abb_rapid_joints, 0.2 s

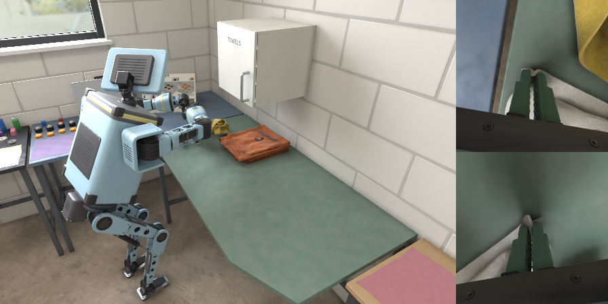R joints 114 -1 -93 68 -100 87 125, 551 48 17, 7 -7 -99, -82 -58 -2, 4. L joints 100 33 -67 74 -114 84 22, 656 238 18, 20 -6 -98, -25 -97 1, 6. Torso joints 363. Base. Camera -429 -1307 950, 58 63 -52, 73 -68 -1
T_ROB_R: MoveAbsJ [113.8,-1.5,-93.5,67.6,-100.0,86.8,124.7], vmax, fine, tool0;
T_ROB_R: g_MoveTo 4.1;
T_ROB_L: MoveAbsJ [99.6,32.8,-67.0,73.5,-113.9,84.5,21.6], vmax, fine, tool0;
T_ROB_L: g_MoveTo 6.5;
Set_torso [363.4];
Set_base [0.0,0.0,0.0];

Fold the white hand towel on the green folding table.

T_ROB_R: MoveAbsJ [116.5,-0.2,-93.5,70.7,-99.8,88.8,119.8], vmax, fine, tool0;
T_ROB_R: g_MoveTo 0.0;
T_ROB_L: MoveAbsJ [100.7,34.3,-66.4,78.0,-113.7,86.8,24.4], vmax, fine, tool0;
T_ROB_L: g_MoveTo 7.5;
Set_base [0.0,0.1,0.0];
